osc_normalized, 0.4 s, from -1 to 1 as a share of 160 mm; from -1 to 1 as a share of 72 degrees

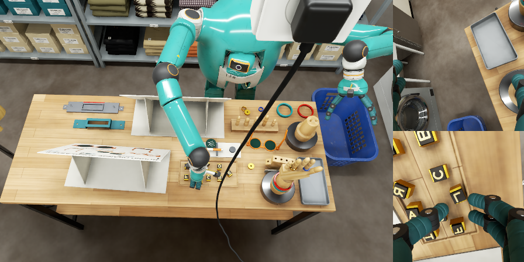R 607 -189 934, 0 1 -100, 97 -24 0, 23, tips 0 -21 146, 12 19 147, -12 19 147. L 453 346 1171, 63 17 -76, -34 -82 -46, 126, tips 0 75 145, 12 -74 147, -12 -74 147. Base. Camera 961 -209 2066, -45 1 -89, -1 100 1

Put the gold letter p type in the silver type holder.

[0.002, 0.004, -0.138, -0.007, -0.002, -0.002, 0.63, 0.000, 0.000, 0.000, 0.000, 0.000, 0.000, 0.000, 0.000, 0.000, 0.000, 0.000, 0.000, 0.000, 0.000, 0.000, -1.00, 0.000, 0.000, 0.000, 0.000, 0.000, 0.000, 0.000, 0.000, 0.000, 0.000, 0.000, 0.000]
